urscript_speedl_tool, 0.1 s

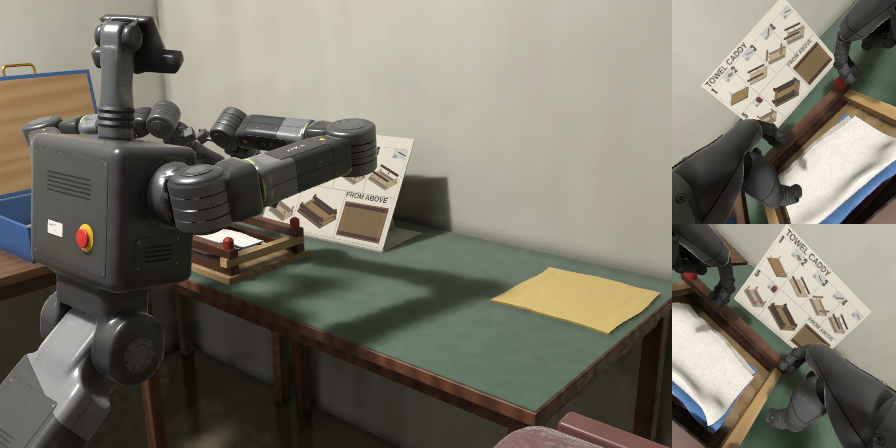R -186 433 1609, 0 100 0, 56 0 83, 59, tips 15 10 125, 24 84 125, 7 84 126, -10 41 66, -21 39 59. L -321 434 1741, 0 100 0, -81 0 -59, 60, tips 15 -9 124, 24 -85 125, 7 -84 125, -10 -40 66, -22 -39 60. Base. Camera 1349, -1 29 96, 100 3 0

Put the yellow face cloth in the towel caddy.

speedl(in_tool([-0.163, 0.015, -0.006, 0.00, 0.00, 0.00]), a=5) # right
rq_move(97) # right
set_thumb([0.000, 0.000, 0.000]) # right
set_index([0.000, 0.000, 0.000]) # right
set_middle([0.000, 0.000, 0.000]) # right
set_ring([0.000, 0.000, 0.000]) # right
set_little([0.000, 0.000, 0.000]) # right
speedl(in_tool([0.152, -0.079, -0.009, 0.00, 0.00, 0.00]), a=5) # left
rq_move(95) # left
set_thumb([0.000, 0.000, 0.000]) # left
set_index([0.000, 0.000, 0.000]) # left
set_middle([0.000, 0.000, 0.000]) # left
set_ring([0.000, 0.000, 0.000]) # left
set_little([0.000, 0.000, 0.000]) # left
set_base([0.000, 0.000, 0.00])
